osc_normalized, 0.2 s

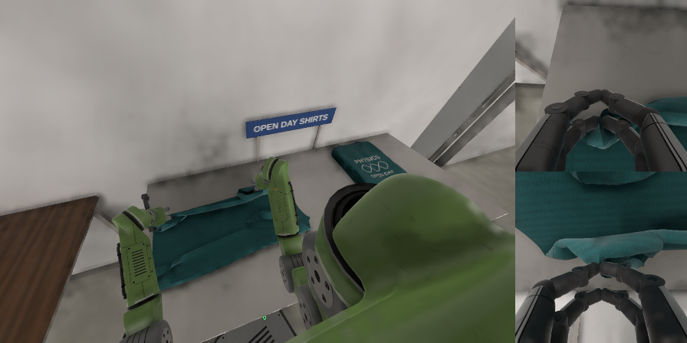R 517 -354 919, 49 -13 -86, 26 97 0, 0, tips 18 -8 143, 18 6 143, -18 5 142, -18 -4 142. L 647 80 876, 56 -15 -81, -26 -97 0, 0, tips 18 4 147, 18 -5 148, -18 -8 145, -18 8 145. Base. Head -34 46. Camera 99 -47 1542, 57 -39 -72, -57 -82 0

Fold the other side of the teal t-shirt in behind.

[-0.127, 0.031, -0.086, -0.007, -0.014, 0.000, 1.00, 0.000, 0.000, 0.000, 0.000, 0.000, 0.000, 0.000, 0.000, 0.000, 0.000, 0.000, 0.000, -0.066, 0.016, -0.040, -0.015, -0.020, 0.001, 1.00, 0.000, 0.000, 0.000, 0.000, 0.000, 0.000, 0.000, 0.000, 0.000, 0.000, 0.000, 0.000, 0.000, 0.000, 0.000, 0.000, 0.000]
